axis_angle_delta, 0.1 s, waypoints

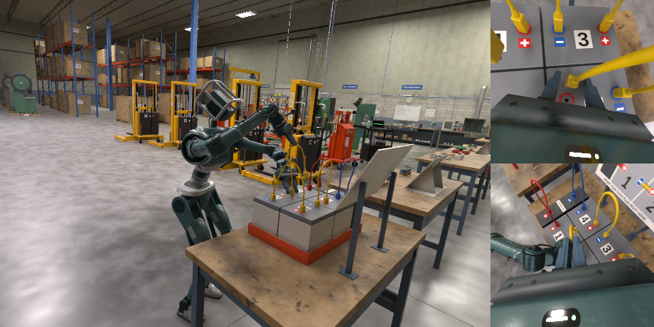R 547 -134 493, 50 49 -72, 69 -72 -1, 6. L 565 -127 247, 52 -44 -73, -66 -75 -2, 42. Base. Camera 813 -1450 665, -35 91 -22, 92 38 7

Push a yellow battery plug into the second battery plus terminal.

right position: 0.0 0.0 0.0; rotation: 0.73 -0.68 0.03 0.1; gripper: 0.0
left position: 0.0 0.1 0.1; rotation: -0.76 -0.34 0.56 0.1
base: 0.0 0.0 0.0
